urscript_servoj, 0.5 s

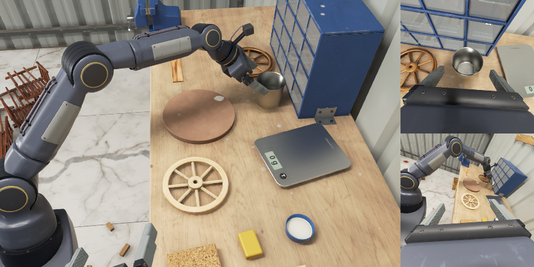R joints -20 -8 -11 102 45 73 69, 359 -78 293, 15 91 -39, 90 3 42, 110. L joints 17 40 -15 48 16 43 145, 707 502 105, 71 5 -70, 7 -100 0, 110. Torso joints 404. Camera 466 -313 789, 5 66 -75, 100 -9 -1
servoj([-0.3433, -0.1389, -0.1997, 1.7726, 0.7825, 1.2677, 1.2093]) # right
rq_move(0) # right
servoj([0.2884, 0.7039, -0.2636, 0.8294, 0.2832, 0.7501, 2.5367]) # left
rq_move(0) # left
set_torso([0.404])

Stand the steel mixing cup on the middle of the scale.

servoj([-0.3434, -0.1403, -0.1994, 1.7735, 0.7822, 1.2676, 1.2095]) # right
servoj([0.3272, 0.9236, -0.2596, 0.5720, 0.3020, 0.7803, 2.5604]) # left
